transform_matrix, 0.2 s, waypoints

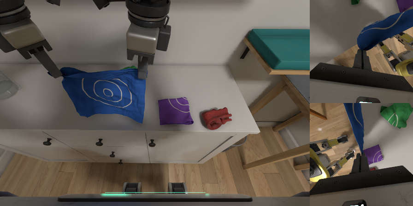R 360 30 1072, 2 14 -99, 99 -11 0, 2. L 365 253 1072, 0 0 -100, -72 -70 0, 2. Base. Head 0 54. Camera 113 0 1286, 58 0 -81, 0 -100 0
right matrix: 0.105 0.994 0.016 0.360 0.985 -0.107 0.137 0.030 0.138 0.002 -0.990 1.072; gripper: 0.002
left matrix: 0.696 -0.718 -0.001 0.365 -0.718 -0.696 -0.003 0.253 0.002 0.002 -1.000 1.072; gripper: 0.002
base: 0.000 0.000 0.000
head: 0.000 0.948

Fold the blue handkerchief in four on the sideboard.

right matrix: 0.106 0.994 0.016 0.360 0.985 -0.108 0.137 0.030 0.138 0.001 -0.990 1.072; gripper: 0.000
left matrix: 0.695 -0.719 -0.001 0.365 -0.719 -0.695 -0.002 0.253 0.001 0.002 -1.000 1.072; gripper: 0.000
